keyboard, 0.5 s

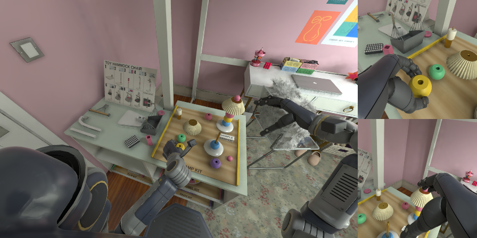R 297 335 305, -50 79 35, 4 -38 92, 96, tips 15 -12 123, 21 106 124, 4 106 125, -13 107 122, -28 104 102. L 9 587 317, 40 81 44, 74 0 -67, 45, tips 15 -17 124, 24 -77 125, 6 -77 125, -10 -40 60, -21 -40 54. Base. Camera 677, 1 75 66, 100 -1 0

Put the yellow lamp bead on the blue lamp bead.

L> d92 r60 w21 e20 x14 ring 0 -2 -2 little 0 -1 -2
